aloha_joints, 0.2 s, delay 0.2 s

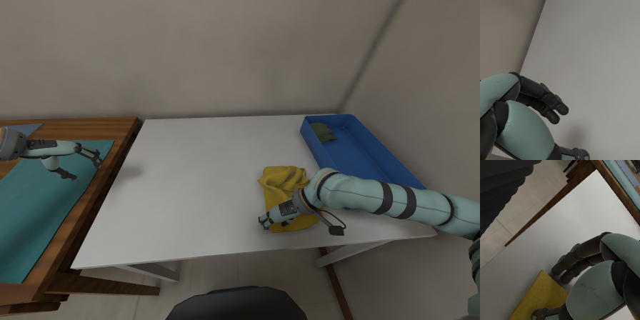R joints 45 71 -49 135 100 -63 -8, 338 -137 14, 1 0 -100, 0 100 0, 39, tips 12 13 104, 18 65 106, 3 65 105. L joints 29 95 -11 106 134 -71 -12, 474 362 154, 0 -1 -100, -64 77 0, 41, tips 13 -12 105, 18 -66 106, 3 -66 105. Torso joints 180. Base. Head -6 37. Camera 185 -8 494, 65 -8 -76, -10 -100 2
[0.501, 1.651, -0.199, 1.854, 2.334, -1.232, -0.202, 0.51, 0.013, -0.012, 0.105, 0.018, -0.066, 0.106, 0.003, -0.066, 0.105, 0.787, 1.233, -0.853, 2.352, 1.740, -1.102, -0.141, 0.49, 0.012, 0.013, 0.104, 0.018, 0.065, 0.106, 0.003, 0.065, 0.105, 0.180, 0.000, 0.000, 0.000, -0.099, 0.650]

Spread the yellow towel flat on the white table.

[0.506, 1.649, -0.202, 1.853, 2.334, -1.235, -0.200, 0.51, 0.013, -0.012, 0.104, 0.018, -0.066, 0.106, 0.004, -0.066, 0.105, 0.770, 1.247, -0.847, 2.345, 1.750, -1.089, -0.174, 0.31, 0.012, 0.020, 0.104, 0.018, 0.055, 0.106, 0.003, 0.058, 0.105, 0.180, 0.000, 0.000, 0.000, -0.098, 0.650]
